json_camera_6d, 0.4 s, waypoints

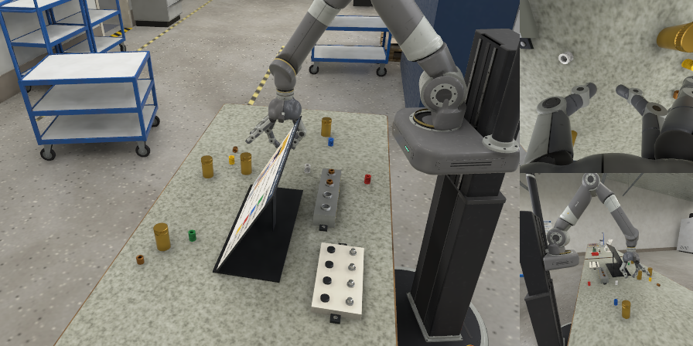R 89 -108 1602, 2 84 54, -97 -11 21, 33, tips 0 -29 176, 30 125 157, 0 27 178, -30 125 157. Base. Camera 854, -2 -84 -54
{"arm": {"position": [0.089, -0.108, 1.602], "rotation": [-0.234, 0.526, -0.818, -0.972, -0.106, 0.210], "gripper": 0.033, "thumb": [0.000, -0.029, 0.176], "index": [0.030, 0.125, 0.157], "middle": [0.000, 0.027, 0.178], "ring": [-0.030, 0.125, 0.157]}, "base": [0.000, 0.000, 0.000]}

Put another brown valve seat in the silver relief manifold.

{"arm": {"position": [-0.054, -0.129, 1.669], "rotation": [-0.086, 0.536, -0.840, -0.996, -0.031, 0.082], "gripper": 0.032, "thumb": [0.000, -0.029, 0.175], "index": [0.030, 0.125, 0.157], "middle": [0.000, 0.027, 0.178], "ring": [-0.030, 0.124, 0.158]}, "base": [0.000, 0.000, -0.001]}
